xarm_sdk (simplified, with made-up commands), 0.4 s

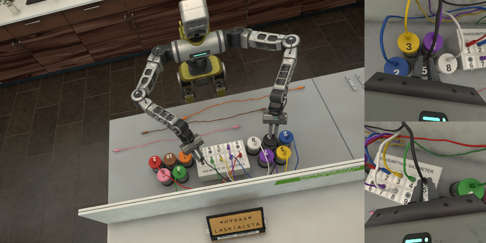R 651 -113 159, 55 28 -79, 46 -89 0, 12. L 604 271 157, 58 -18 -79, -29 -96 0, 12. Base. Camera 1112 -72 1351, -50 -7 -86, 14 98 -17
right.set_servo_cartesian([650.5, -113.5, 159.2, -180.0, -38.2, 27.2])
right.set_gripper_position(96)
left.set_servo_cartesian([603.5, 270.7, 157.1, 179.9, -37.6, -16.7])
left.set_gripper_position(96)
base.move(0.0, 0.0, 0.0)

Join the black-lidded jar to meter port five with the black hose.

right.set_servo_cartesian([650.1, -113.5, 145.1, -180.0, -38.2, 27.2])
right.set_gripper_position(3)
left.set_servo_cartesian([602.4, 269.9, 143.1, 179.9, -37.6, -16.8])
left.set_gripper_position(3)
